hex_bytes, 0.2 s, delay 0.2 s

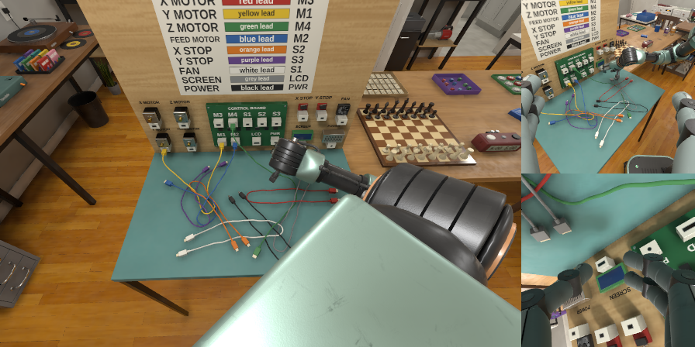R 93 557 509, 13 73 67, -84 -28 47, 31, tips 0 -24 145, 12 23 147, -12 24 146. L -352 192 114, 70 29 65, 68 0 -73, 126, tips 0 75 145, 12 -74 147, -12 -74 147. Base. Camera 687, 0 78 62, 100 0 0

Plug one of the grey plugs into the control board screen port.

86870E8BE8DC7B0826C15800800800800800800800800800800800800800800800000800800800800800800800800800800800800
